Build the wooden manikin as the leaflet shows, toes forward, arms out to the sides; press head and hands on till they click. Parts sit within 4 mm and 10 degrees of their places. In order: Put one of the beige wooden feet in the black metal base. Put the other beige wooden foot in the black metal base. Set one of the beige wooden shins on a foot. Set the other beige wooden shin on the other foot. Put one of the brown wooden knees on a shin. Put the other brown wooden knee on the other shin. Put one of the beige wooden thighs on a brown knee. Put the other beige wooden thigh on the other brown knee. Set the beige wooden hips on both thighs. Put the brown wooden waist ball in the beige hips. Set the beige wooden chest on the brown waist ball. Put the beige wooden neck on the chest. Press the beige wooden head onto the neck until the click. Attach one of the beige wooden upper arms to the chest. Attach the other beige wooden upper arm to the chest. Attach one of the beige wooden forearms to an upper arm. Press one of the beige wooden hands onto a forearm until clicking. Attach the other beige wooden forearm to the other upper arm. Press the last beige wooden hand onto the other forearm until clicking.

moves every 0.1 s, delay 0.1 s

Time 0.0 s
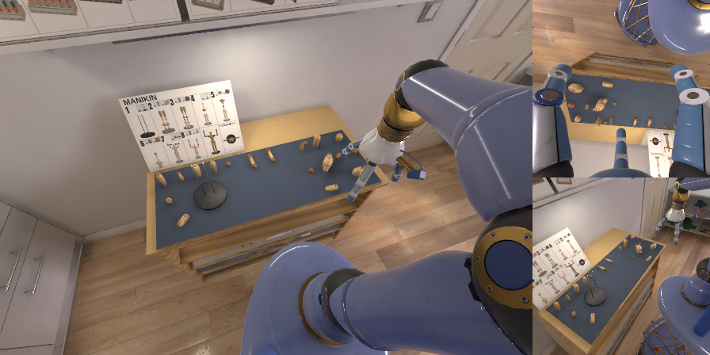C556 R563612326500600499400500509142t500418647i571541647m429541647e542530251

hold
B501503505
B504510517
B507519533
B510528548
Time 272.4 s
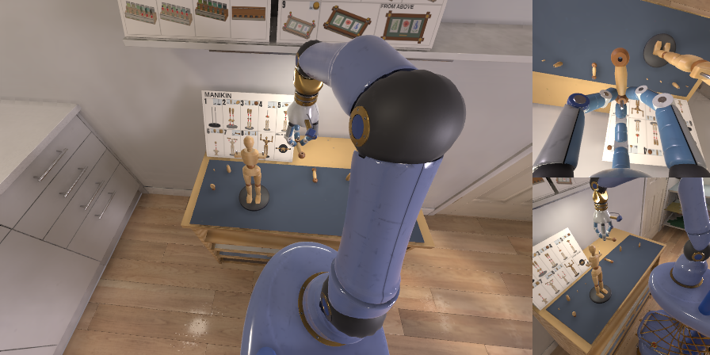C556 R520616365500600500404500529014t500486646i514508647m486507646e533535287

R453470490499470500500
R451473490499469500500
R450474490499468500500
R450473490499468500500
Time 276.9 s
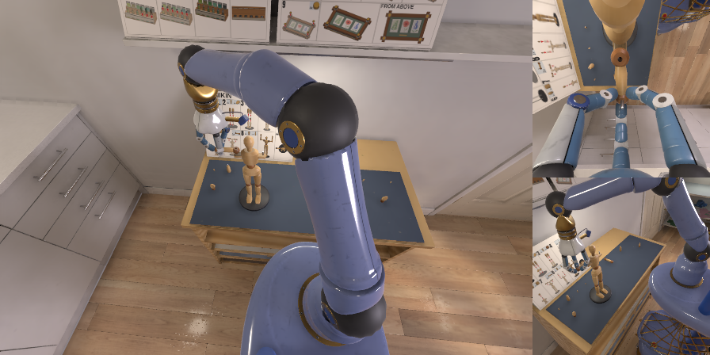C556 R462621359499600499443499418014t500486646i514508646m487508646e515545299

R500504500
R500504499
hold
hold
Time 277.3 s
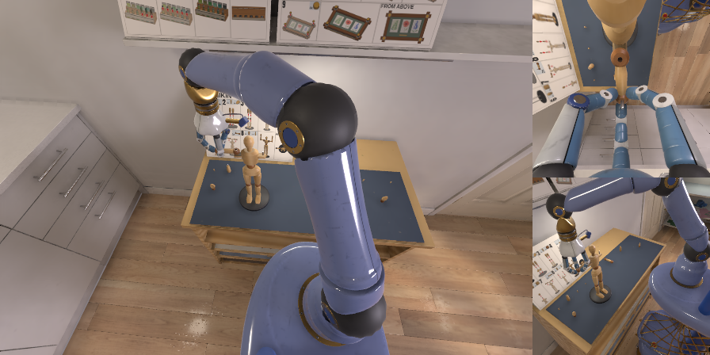C556 R462623359499600499443499418014t500486646i514508646m487508646e515545299

hold
Rt500507497i492495496m508496496
Rt500500499i499500500m501500500
Rt500499500i501500500m499500500
Rt500498500i501501500m499501500
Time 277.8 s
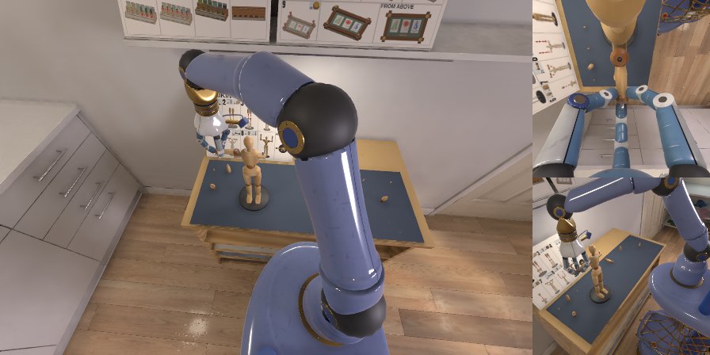C556 R462623359499600499443499418017t500485646i515508647m486508647e515545299

Rt500498500i501501500m498501500
Rt500497500i502501500m498501500
Rt500491500i507504500m493504500
Ri506504499
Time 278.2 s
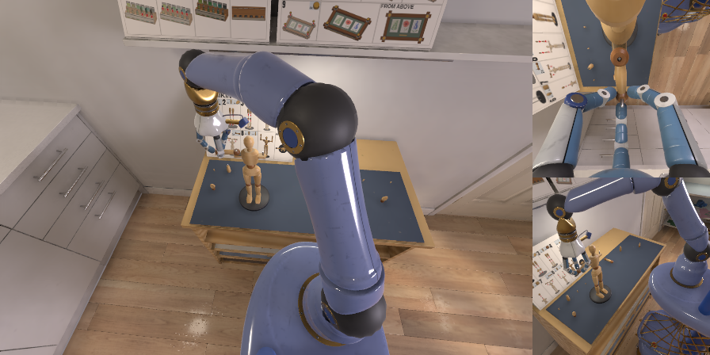C556 R462623359499600499443499418024t500481646i518510647m483510647e515545299

hold
Rt500497500
hold
hold
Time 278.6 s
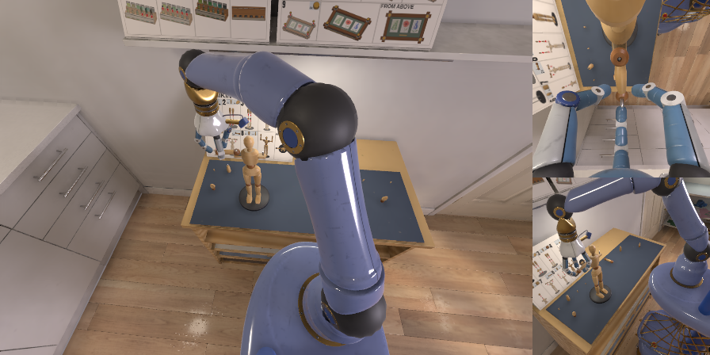C556 R462623359499600499443499418036t500474646i522513646m478513647e515545299

R501498500
R501495500
R501488499
R501480497500501500500
R503471492500503500500
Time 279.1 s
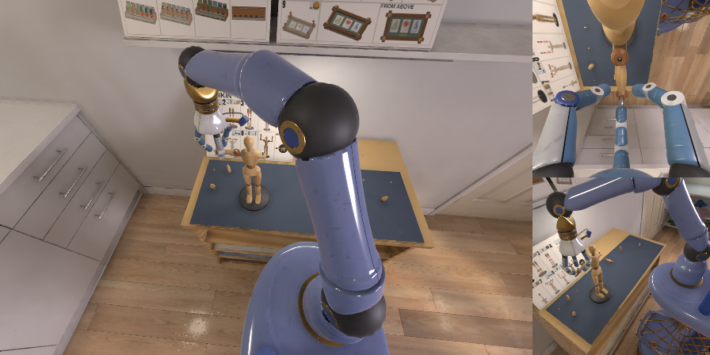C556 R463620359499600499443499418036t500474646i522513646m478513647e516544297

R506464486500504500500
R510459478500506500500
R513456472499509500500
R518460470499512500500
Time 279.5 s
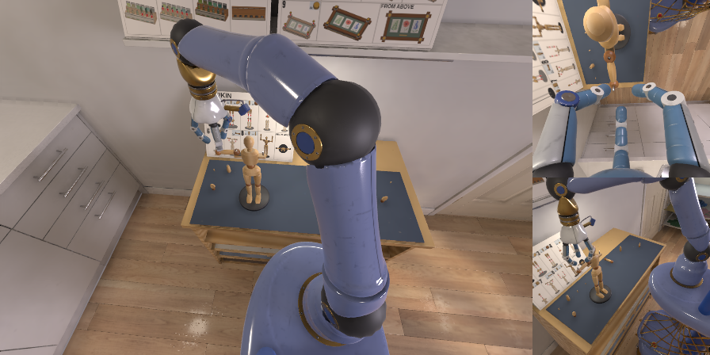C556 R466604352499600500436499423036t500474646i522513646m478513647e521538288

R524470472499515499500
R531483478499518499500
R537497488499520499500
R542510498499521499500
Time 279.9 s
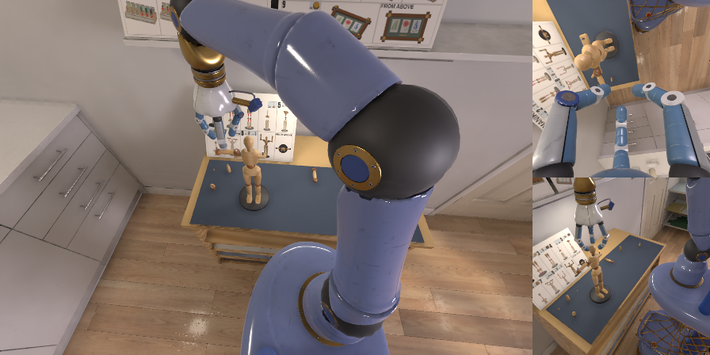C556 R477593341499600500420499440036t500474646i522513646m478513647e529532276

R547522507499523499500
R551530513499525499500
R553533516499526499500
R553534517500526499500
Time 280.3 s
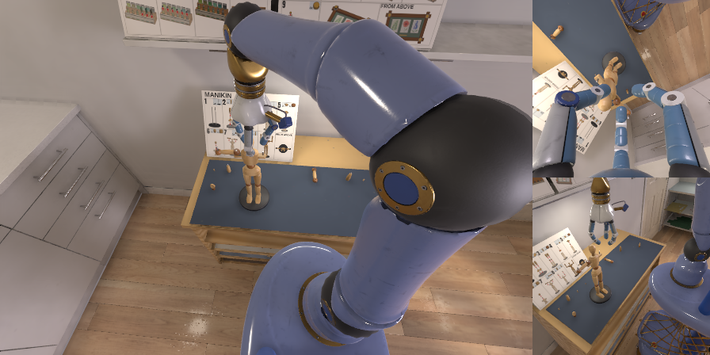C556 R497603344499600499404499471036t500474646i522513646m478513647e534531272

R552534517500525499500
R552534516500525499500
R552535516500525499500
R552535517501525499500
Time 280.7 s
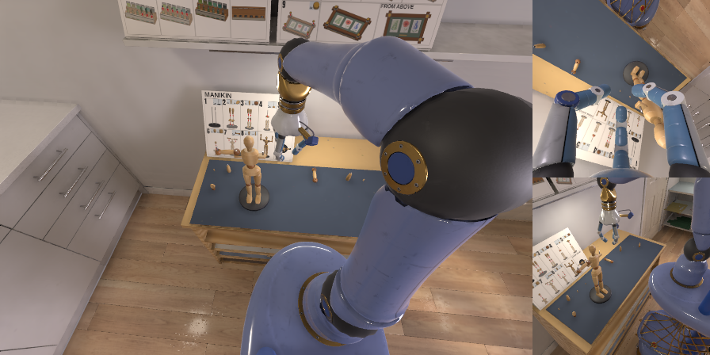C556 R520618351499600499400499509036t500474646i522513646m478513647e536532277

R551535519501524499500
R546536522501522499500
R540536527501519499500e501513536
R533537533501514499500
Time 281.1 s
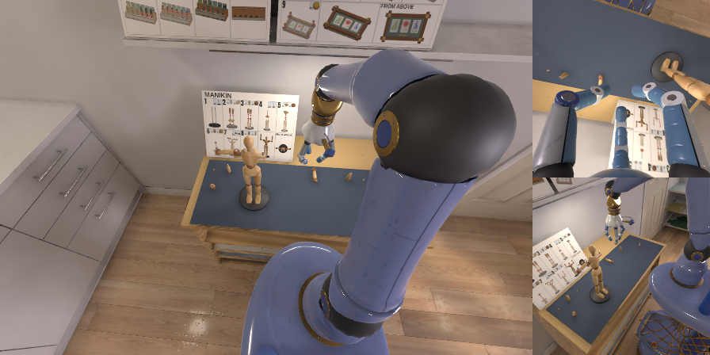C556 R541634360499600499409500542036t500474646i522513646m478513647e538536289

R527538538501510499500
R521540542501506499500
R514541544
R509542542
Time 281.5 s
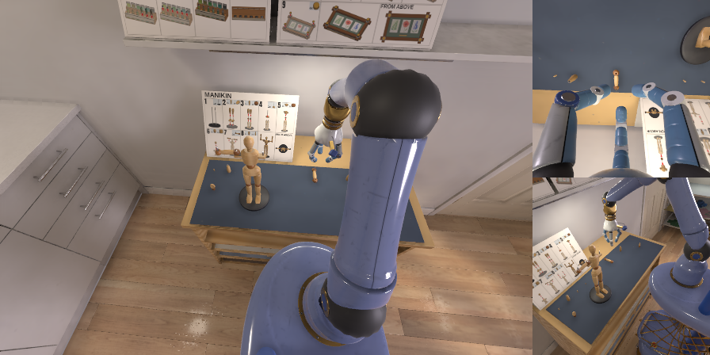C556 R552650376500600498416501554036t500474646i522513646m478513647e540548310

R507542537501500500500
R505541528
R503540520
R501535512
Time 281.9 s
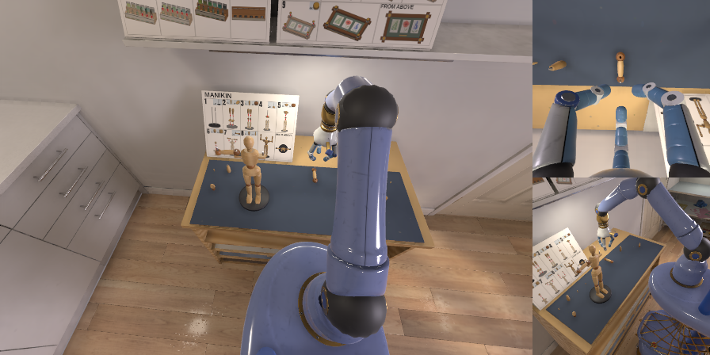C556 R555668389500600498416502555036t500474646i522513646m478513647e542563324

R499528506
R498520502
R499513501
R499507500
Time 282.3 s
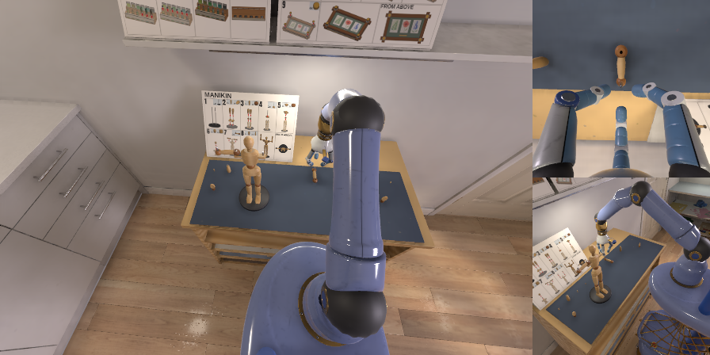C556 R556679392501600499416501554036t500474646i522513646m478513647e543569328

R499503500
hold
hold
hold
hold
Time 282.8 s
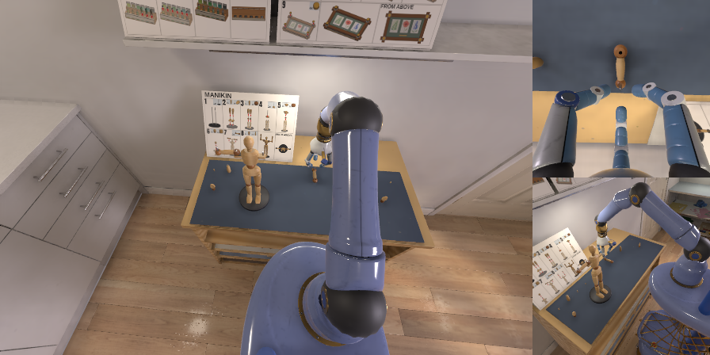C556 R555681392501600499416501554036t500474646i522513646m478513647e543569328

R500501500
R501504500
R501509500
R501514500
R500519500
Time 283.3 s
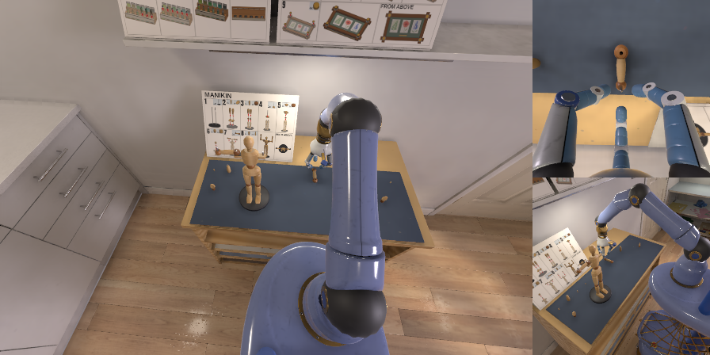C556 R556686392501600499416501554036t500474646i522513646m478513647e543571329

R500521500
R500518500
R500513500
R500508500
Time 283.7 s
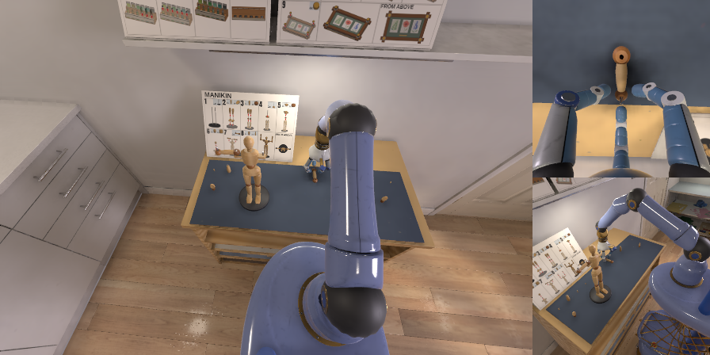C556 R556692392501600499416501554036t500474646i522513646m478513647e543576332

R500504500
hold
R500501499500501500500
hold
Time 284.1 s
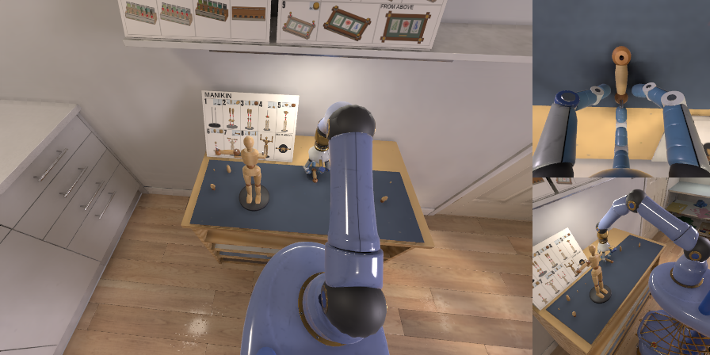C556 R556693392501600500416501554036t500474646i522513646m478513646e543576332

Rm499500500
hold
Rt500502500i499499500m502499500
R500500500t500504500i497498500m503498500
R500499500
Rt500505500i497498500m504497500
Rt500504500i497498500m504497500
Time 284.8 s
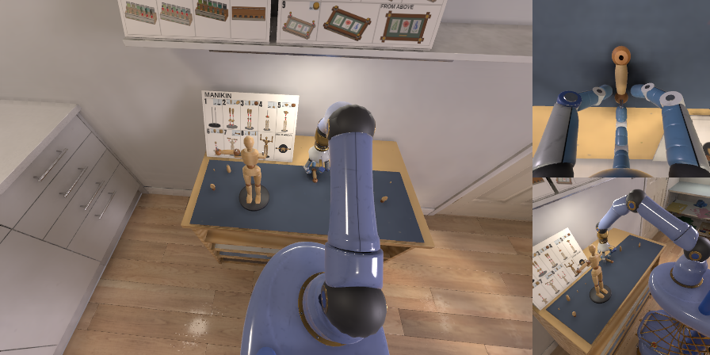C556 R556693392501600499416501555030t500478646i520512646m480512646e543576332

Rt500504500i497498500m504498500
Rt500504500i497498500m504498500
Rt500504500i496498500m504498500
Rt500504500m504497500
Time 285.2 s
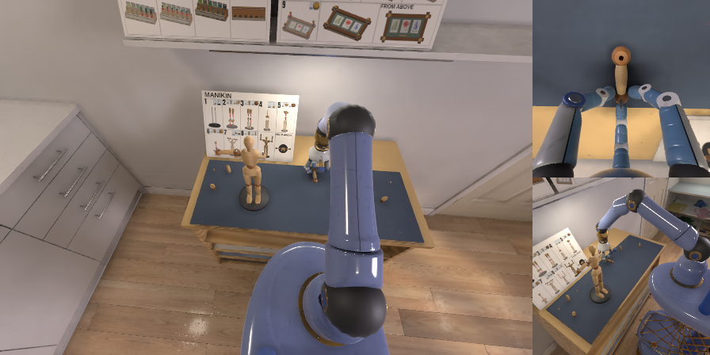C556 R556693392501600499416501555021t500483646i517510646m484509647e543576332

Rt500505500i496498500m504497500
Rt500502499i497498499m503498498
Rt500506496i491495495m509495494
Rt500511494i485491492m515492491
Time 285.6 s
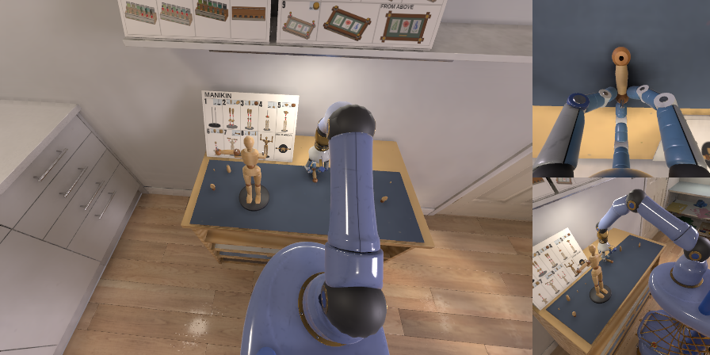C556 R556693392501600499416501555017t500484647i515509647m486508646e543576332

Rt500512494i484491491m516491491
R500498499i485491491
R500495499
R500491500e495495498
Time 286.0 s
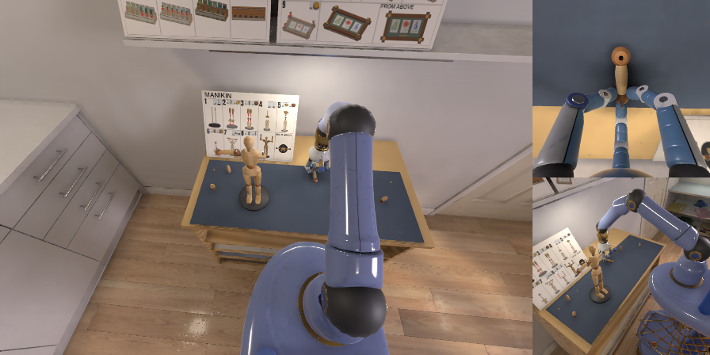C556 R556691392501600499416501555015t500485646i515508646m487507646e543576332

R499488500e494493496
R496481498500503500500
R494474495500507500500
R489468491500512500500
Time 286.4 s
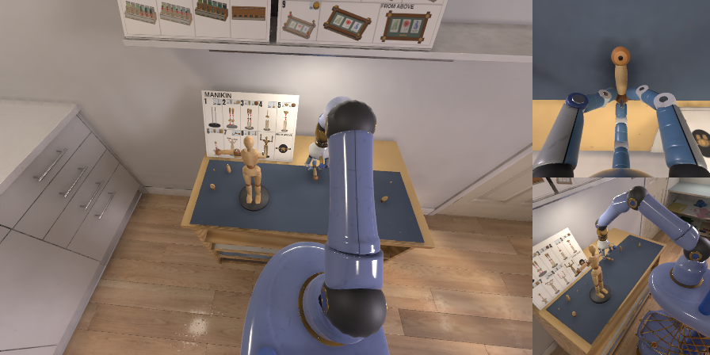C556 R554684391501600500419501559015t500485646i515508646m487507646e541570329

R484463489500517500500
R479458485499522500500
R475455482499525500500
R472453480499528500500
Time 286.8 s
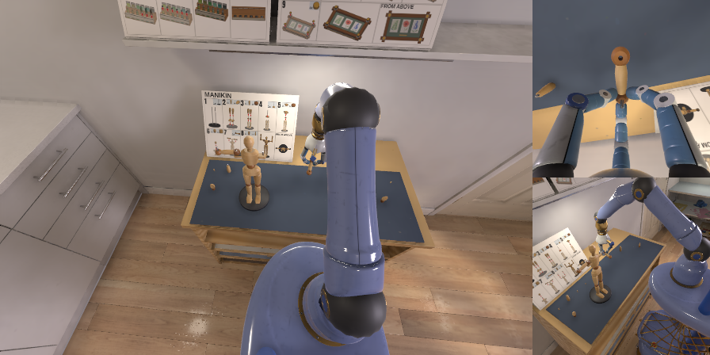C556 R546667385501600500441500580015t500485646i515508646m487507646e533557319

R471452479499530500500
R471452478499531500500
R470452478499531500500
R470452478499531500500
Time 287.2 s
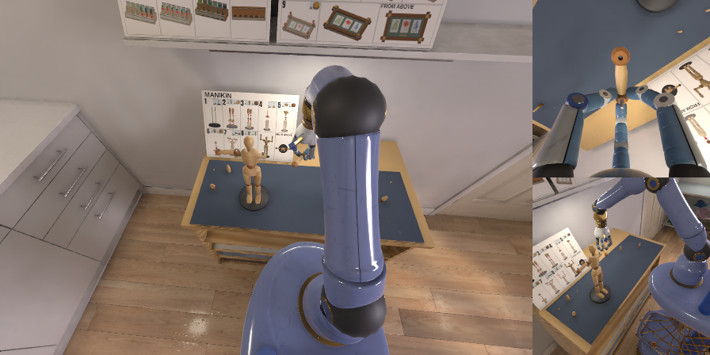C556 R533646376501600501482499598015t500485646i515508646m487507646e526545304

R471452479499531500500
R471453479499531500500
R472455480499530500500
R475462482499526500500
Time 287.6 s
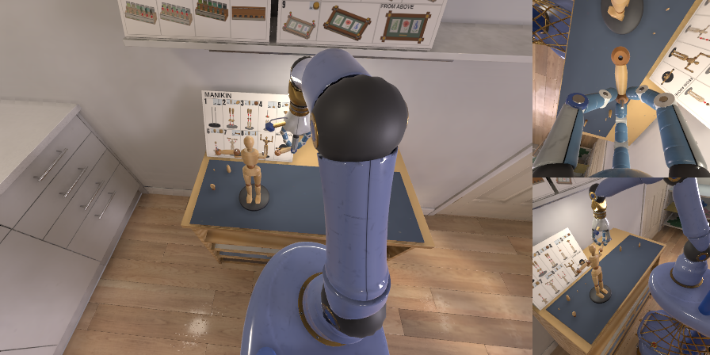C556 R521626367501600501527499596015t500485646i515508646m487507646e524538289

R479470485499522500500
R484479489499518500500
R488486491499513500500
R492493495499507500500
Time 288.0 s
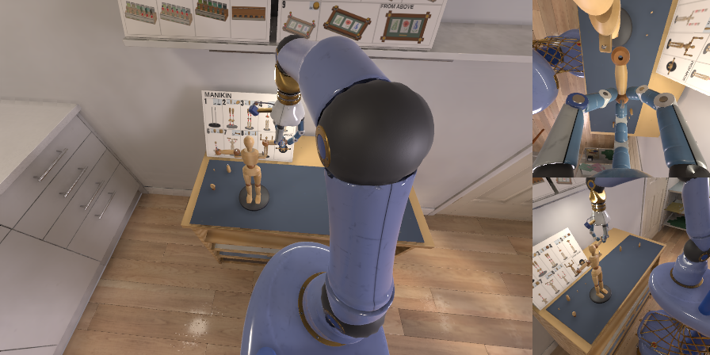C556 R513616362501600500552500586014t500485646i515508646m487507646e524535283

R496498498500503500500
hold
Rm514493492
R501500500499500500500
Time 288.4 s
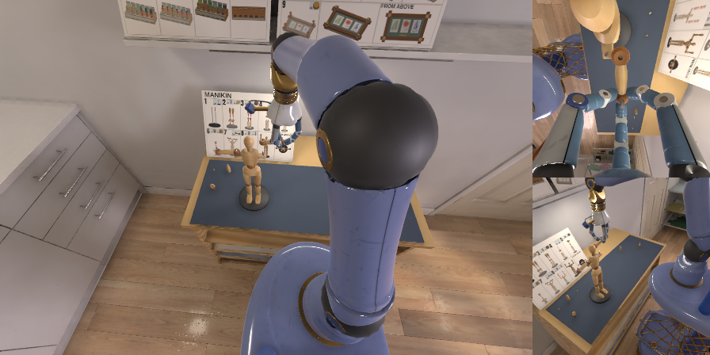C556 R512616361501600500554499584015t500485646i515508646m487507646e524535283

hold
R500500500
hold
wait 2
R500500497500501500500
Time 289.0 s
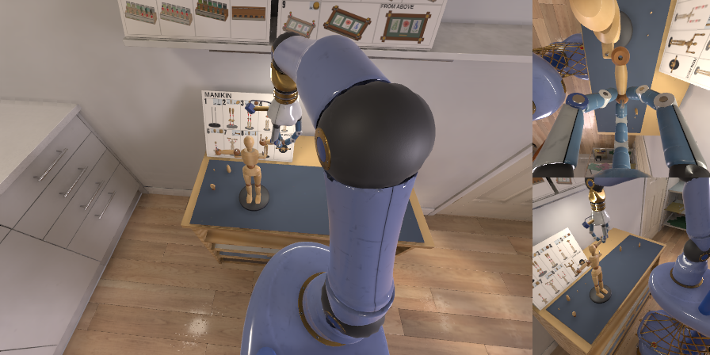C556 R512616361501600499554500584015t500485646i515508646m487507646e523535283

R500501494501501499500
R500501490501502498500
R500502488500502498500
R500503490
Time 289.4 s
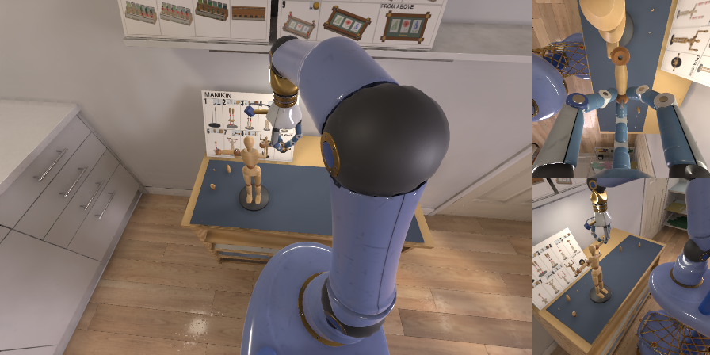C556 R512617357503600500556498583015t500485646i515508646m487507646e525534280

R500505493499501499500
R500506496
R499506499
R500505500e495501500
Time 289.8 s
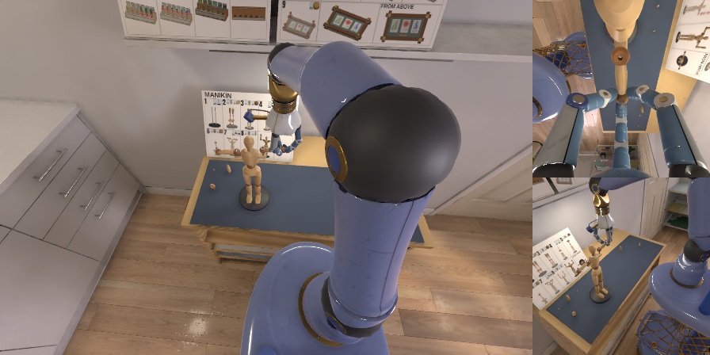C556 R512619355504600499557498582015t500485646i515508646m487507646e525534279

R500505500
R500504500
R501503500
hold
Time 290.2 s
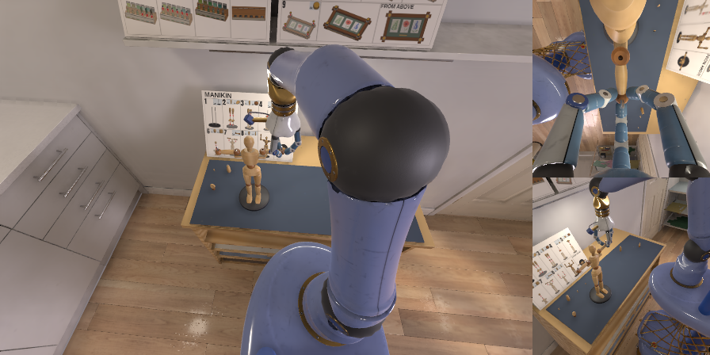C556 R512621355504600499557498582014t500485646i515508646m487507646e523534279

hold
hold
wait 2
R500502500
R500504500
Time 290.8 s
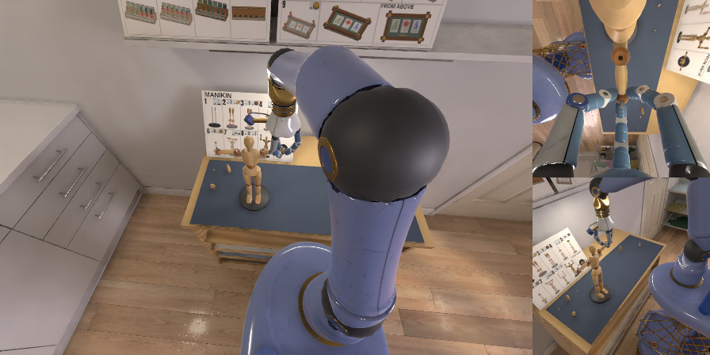C556 R512621355504600499557498582014t500485646i515508646m487507646e523534279

R500504500
R500503500501500500500
R500502500
hold
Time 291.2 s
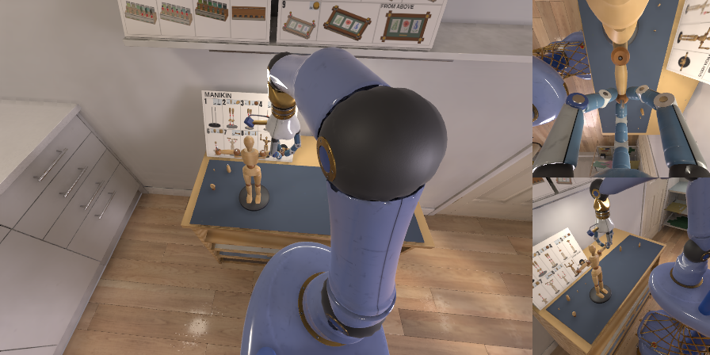C556 R512623356504600500557498582014t500485646i515508646m487507646e523534280

hold
Rt500506498i492495496m507496497
Rt500499500i499500500m501500500
Ri501500500m499500500
Rt500498500i501501500m499501500
